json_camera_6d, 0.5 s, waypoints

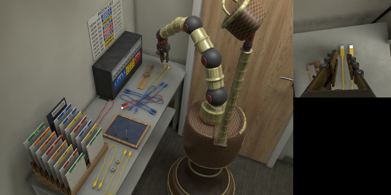R 144 -297 2314, 13 53 84, 87 35 -35, 24. Camera 2308, 0 -71 -71
{"arm": {"position": [0.144, -0.297, 2.314], "rotation": [0.481, -0.772, 0.415, 0.867, 0.350, -0.355], "gripper": 0.024}}

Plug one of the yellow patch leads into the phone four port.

{"arm": {"position": [0.141, -0.251, 2.357], "rotation": [0.495, -0.768, 0.407, 0.859, 0.365, -0.358], "gripper": 0.024}}
